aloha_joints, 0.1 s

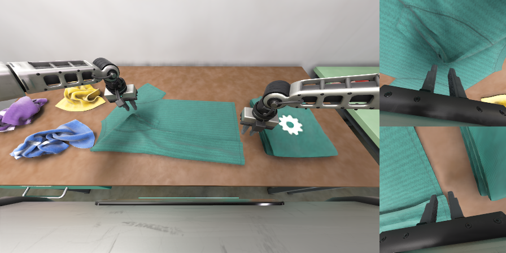R joints 90 55 -120 114 -104 63 -105, 371 -243 876, 0 0 -100, -22 -97 0, 23. L joints 81 46 -106 81 -97 64 -133, 508 280 872, 7 1 -100, -15 99 0, 25. Torso joints 479. Base. Head 0 58. Camera 109 0 1337, 53 0 -85, 0 -100 0
[1.413, 0.796, -1.843, 1.415, -1.685, 1.121, -2.320, 0.22, 1.566, 0.963, -2.095, 1.986, -1.807, 1.096, -1.835, 0.21, 0.479, 0.000, 0.000, 0.000, -0.001, 1.011]

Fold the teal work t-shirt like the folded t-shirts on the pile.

[1.409, 0.792, -1.835, 1.413, -1.678, 1.133, -2.210, 0.27, 1.552, 0.966, -2.079, 2.001, -1.819, 1.105, -1.653, 0.26, 0.479, 0.000, 0.000, 0.000, -0.002, 1.010]
